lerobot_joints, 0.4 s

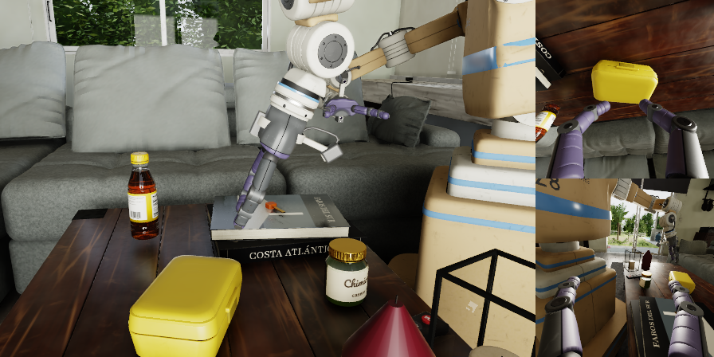R joints 84 29 -100 68 -43 75 111, 353 -82 603, -55 83 -7, 83 55 3, 126, tips 0 -74 146, 0 74 147. L joints 81 81 -82 126 -71 -34 68, 377 457 527, 37 19 -91, -45 89 0, 42, tips 0 29 146, 0 -29 146. Torso joints 156. Camera 120 934 721, 40 -88 -26, -91 -42 1
{"right_j1.pos": 84.1, "right_j2.pos": 28.9, "right_j3.pos": -99.9, "right_j4.pos": 68.5, "right_j5.pos": -43.1, "right_j6.pos": 75.5, "right_j7.pos": 111.2, "right_grip.pos": 100, "right_thumb_x.pos": 0.0, "right_thumb_y.pos": -74.4, "right_thumb_z.pos": 146.1, "right_index_x.pos": 0.0, "right_index_y.pos": 73.6, "right_index_z.pos": 146.7, "left_j1.pos": 81.3, "left_j2.pos": 80.6, "left_j3.pos": -82.2, "left_j4.pos": 126.5, "left_j5.pos": -70.9, "left_j6.pos": -33.7, "left_j7.pos": 67.7, "left_grip.pos": 33, "left_thumb_x.pos": 0.0, "left_thumb_y.pos": 29.3, "left_thumb_z.pos": 146.1, "left_index_x.pos": 0.0, "left_index_y.pos": -29.3, "left_index_z.pos": 146.3, "t1.pos": 155.9}

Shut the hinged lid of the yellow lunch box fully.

{"done": true}
